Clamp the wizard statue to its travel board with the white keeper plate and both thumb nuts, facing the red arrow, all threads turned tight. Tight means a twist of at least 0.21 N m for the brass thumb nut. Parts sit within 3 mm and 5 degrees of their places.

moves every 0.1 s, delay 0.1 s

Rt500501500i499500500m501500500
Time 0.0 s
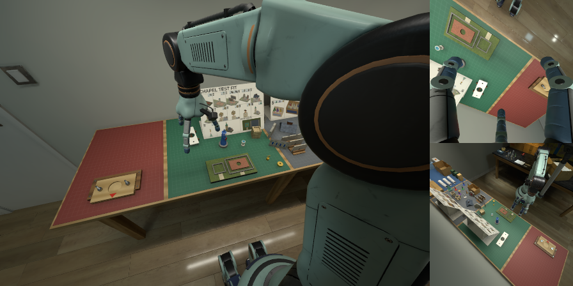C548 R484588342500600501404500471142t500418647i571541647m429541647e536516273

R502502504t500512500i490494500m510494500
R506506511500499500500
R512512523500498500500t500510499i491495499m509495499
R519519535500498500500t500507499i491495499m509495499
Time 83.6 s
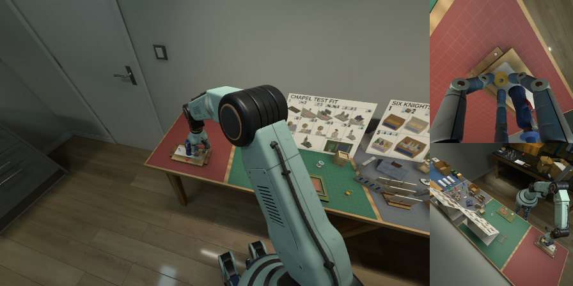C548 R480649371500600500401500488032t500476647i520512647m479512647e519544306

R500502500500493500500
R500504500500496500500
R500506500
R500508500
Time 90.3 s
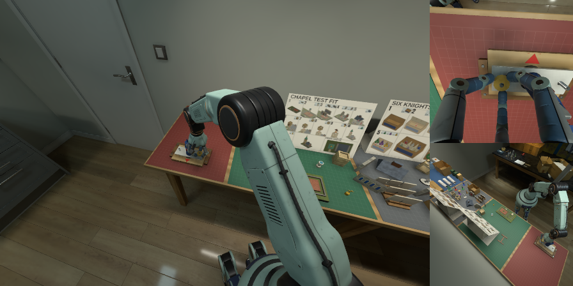C548 R480652371500600500424500565031t500477646i521507645m480514646e519545307

R500500500500472500500i501504501m499499500
R500500500499471500500t500498501i501504501m499499500
R500500500499470500500m499500500
R500500500500470501500m499500500
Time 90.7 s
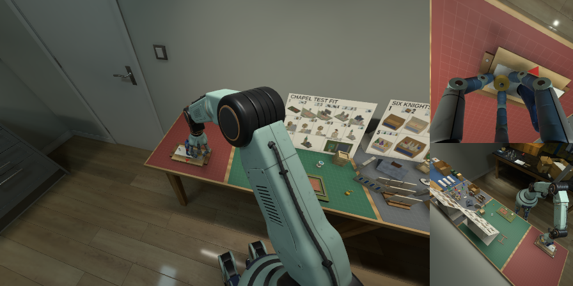C548 R480652371500600500405500530034t500475646i522511646m479513646e519545307

R500500500500472501500i500501500
R500500499500474500500
R499500499500481500500
R499500500500488500500
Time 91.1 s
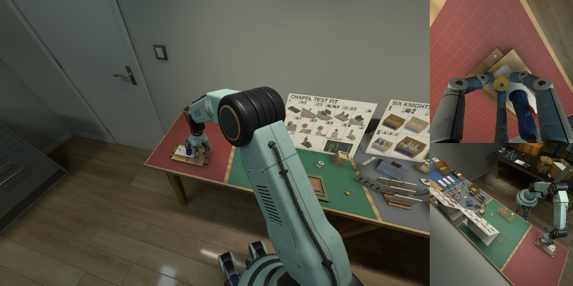C548 R480652371500600500401500488035t500474647i522512646m478513646e519545307

R500500500500494500500
hold
hold
Rt500505500i496498500m504497500
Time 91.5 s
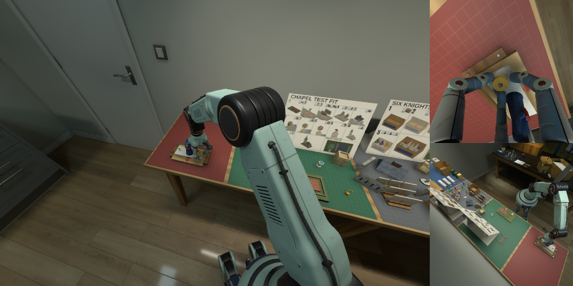C548 R480652371500600500403500476035t500474647i522513646m478513646e519545307

hold
Rt500506500
Rt500501500i496498500m504498500
Ri496498500m500501500
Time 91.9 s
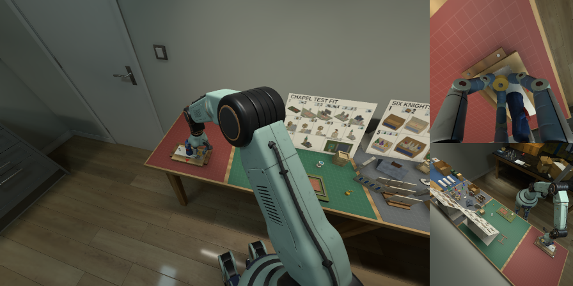C548 R480652371500600500403500476027t500479647i519511646m481511647e519545307

Ri496498500m499500500
Rt500503499i499500500m502498499
Rt500512495i489494494m514492493
Rt500518492i481489489m522487488
Rt500520490i479488486m524487486
hold
Rt500520490i478488486m525486485
Rt500522488i475486483m528484482
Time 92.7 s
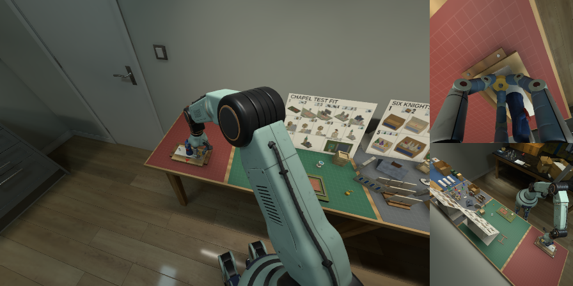C548 R480652371500600500403500476022t500481646i515508645m482510646e519545307

Rt500524486i473485480m530483479
Rt500525486i472484479m531482478
hold
R500501500500501500500i472485480
R500502500500502500500
R500502500500505500500
R500502500500508500500
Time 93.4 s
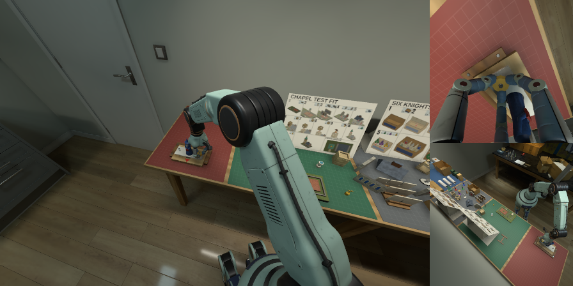C548 R480653371500600500402500478021t500481646i515508645m482511646e519545307

R500502500500512500500
R500502500500515500500
R500502500500516499500t500524487i470488480m528480479
R500502500499516499500
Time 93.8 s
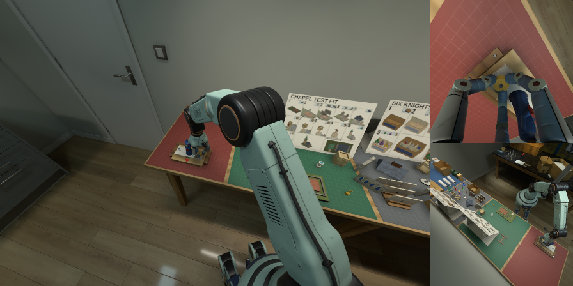C548 R480653371499600500400499495021t500482646i517506645m485513646e519545307

R500502499499513500500i468491479m526477479
R500502499500510500500
R500502500500506500500t500523487i466493479m524474479
R500501500500503500500
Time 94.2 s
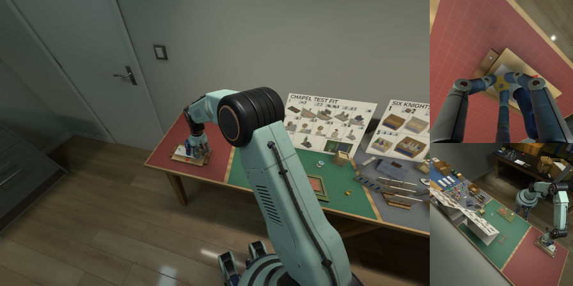C548 R480653371500600500401500514021t500482646i517504645m487515645e518546307

Ri466495479m523472479
hold
Rt500518491i473493485m521480485
R500500500t500506497i490498496m507492496
R500499500t500499500i501500500m499500500
R500499500t500497500i502502500m497501500
Rt500496500i503503500m496502500
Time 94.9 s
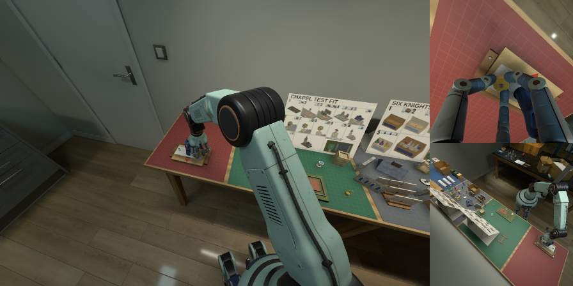C548 R480652371500600500401500516024t500481646i519504645m486515646e519545307

Rt500491500i507508500m490501500
Ri506510501m490500501
Rt500495500i504507501m494498501
hold
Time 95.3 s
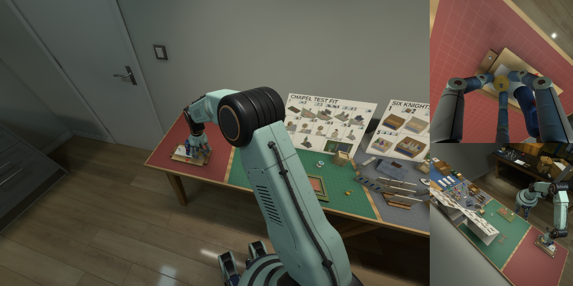C548 R480652371500600500401500516039t500472646i524511646m478517646e519545307

Ri500501500
Rm500499500
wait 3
R500494500
R500485500
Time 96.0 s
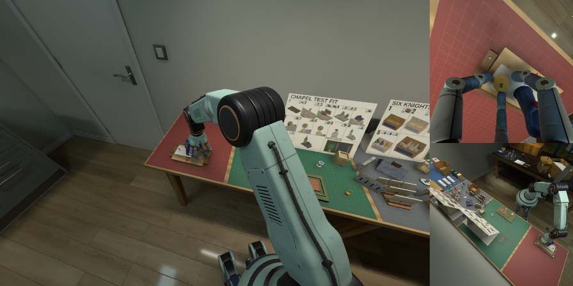C548 R480652371500600500401500516042t500471646i525514646m475515647e519545307

R500470500
R500458500
R500450500
R500445500
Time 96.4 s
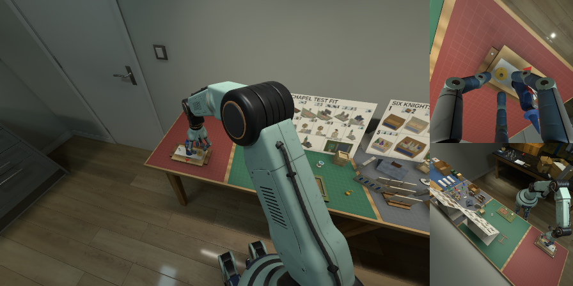C548 R480640371500600500401500516042t500471646i525514646m475515647e521541303

R500444500
R500443501
R500444501
R499444500
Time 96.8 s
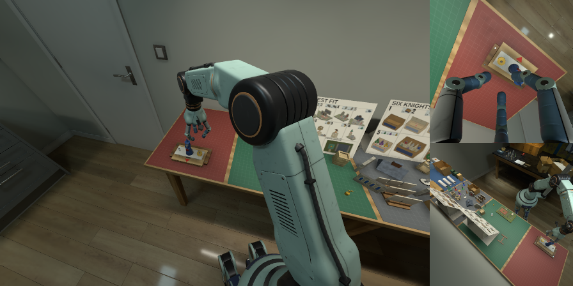C548 R480615371500600500401500516042t500471646i525514646m475515647e524534298

R499448500
R500454500
R500467501
R499480501
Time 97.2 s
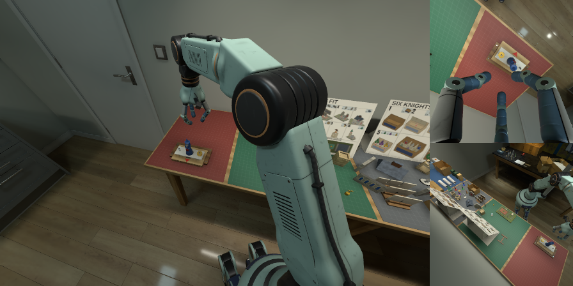C548 R480592371500600500401500516042t500471646i525514646m475515647e524532296

R499492500
hold
hold
hold
B500498498
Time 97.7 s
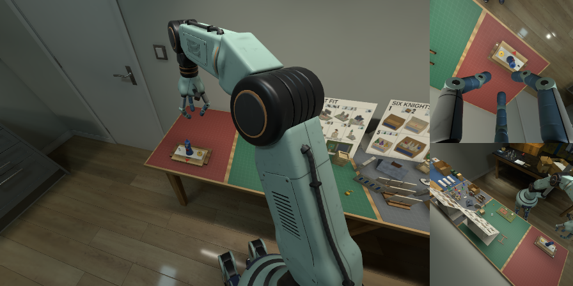C548 R480587371500600500401500516042t500471646i525514646m475515647e524533296

B501495495
B502492492
B502489488
B503486485
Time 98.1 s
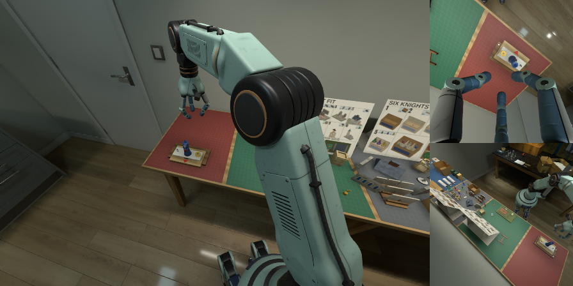C548 R480587371500600500401500516042t500471646i525514646m475515647e524533296

B504483482
B504481479
B505478476
B506475474
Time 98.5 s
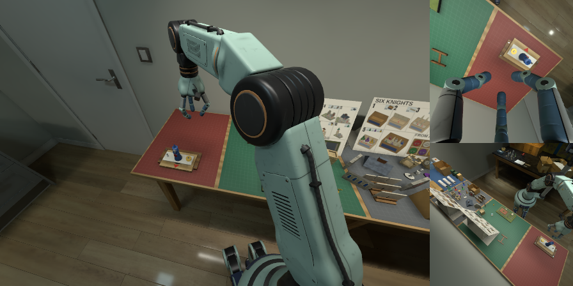C548 R480587371500600500401500516042t500471646i525514646m475515647e524533296

B506473471
R501500501 B506471468
B506468466
B506467465
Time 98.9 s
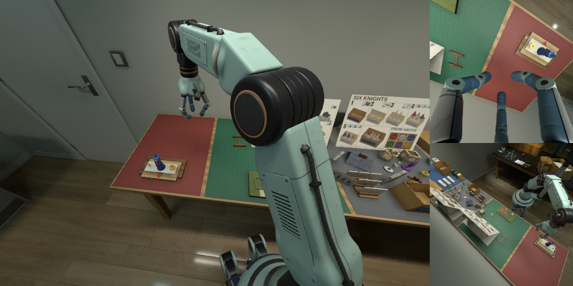C548 R480587371500600500401500516042t500471646i525514646m475515647e524533296

B507465462
B507464462
B508463460
B508462459
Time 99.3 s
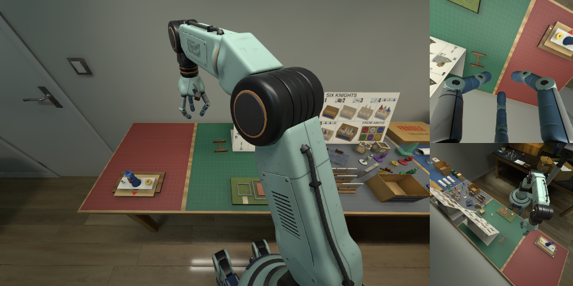C548 R480587371500600500401500516042t500471646i525514646m475515647e524533296

B508461459
B508460458
B508460457
B507461458
